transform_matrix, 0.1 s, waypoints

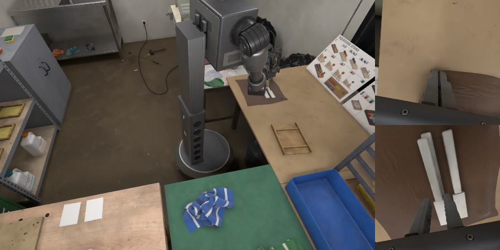R 450 -31 893, 1 -14 -99, 96 -27 5, 22. L 586 61 859, 10 -2 -99, -19 -98 0, 2. Base. Camera -466 -911 1864, 21 60 -77, 93 -37 -4
right matrix: 0.276 0.961 0.006 0.450 0.951 -0.272 -0.144 -0.031 -0.137 0.045 -0.990 0.893; gripper: 0.022
left matrix: 0.976 -0.193 0.103 0.586 -0.192 -0.981 -0.022 0.061 0.105 0.001 -0.994 0.859; gripper: 0.002
base: 0.000 0.000 0.000

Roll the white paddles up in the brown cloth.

right matrix: 0.335 0.942 0.006 0.457 0.934 -0.331 -0.135 -0.042 -0.125 0.051 -0.991 0.892; gripper: 0.025
left matrix: 0.976 -0.193 0.103 0.585 -0.192 -0.981 -0.021 0.061 0.105 0.001 -0.994 0.859; gripper: 0.000
base: 0.001 0.000 0.001
